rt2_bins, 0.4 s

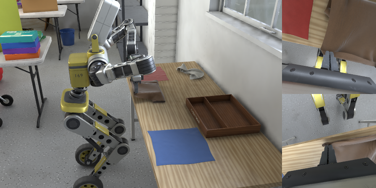R 269 -104 79, 1 0 -100, 0 100 0, 2. L 269 81 80, 2 0 -100, 0 -100 0, 2. Base. Camera 51 -1626 866, 14 87 -47, 99 -16 0

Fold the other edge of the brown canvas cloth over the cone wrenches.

0 130 128 103 127 130 128 252 130 128 103 128 130 128 255 128 128 128
